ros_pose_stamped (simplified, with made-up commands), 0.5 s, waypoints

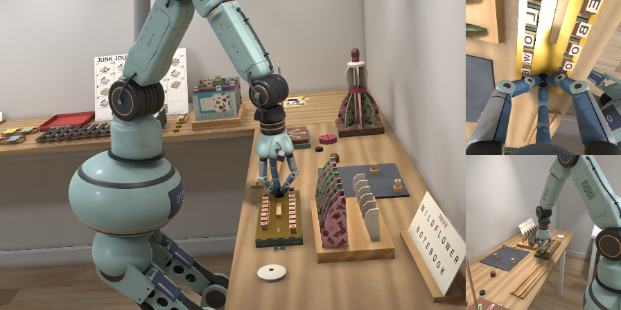R 360 -173 46, 0 1 -100, -97 24 0, 14, tips 0 -14 147, 12 7 147, -14 8 148. Base. Camera 525 -1549 604, -18 93 -31, 98 16 -11
pose: {position: {x: 0.3602, y: -0.1729, z: 0.0465}, orientation: {x: -0.618, y: 0.786, z: 0.003, w: 0.002}}
gripper: {position: 0.0142}
thumb: {thumb_x: 0.0000, thumb_y: -0.0144, thumb_z: 0.1468}
index: {index_x: 0.0124, index_y: 0.0074, index_z: 0.1467}
middle: {middle_x: -0.0145, middle_y: 0.0076, middle_z: 0.1478}
base: {forward: 0.0000, left: 0.0000, turn_left: 0.000}

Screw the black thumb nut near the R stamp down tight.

pose: {position: {x: 0.3605, y: -0.1731, z: 0.0497}, orientation: {x: -0.890, y: 0.457, z: -0.001, w: 0.001}}
gripper: {position: 0.0140}
thumb: {thumb_x: 0.0000, thumb_y: -0.0151, thumb_z: 0.1472}
index: {index_x: 0.0125, index_y: 0.0072, index_z: 0.1469}
middle: {middle_x: -0.0134, middle_y: 0.0075, middle_z: 0.1478}
base: {forward: 0.0001, left: -0.0001, turn_left: 0.000}
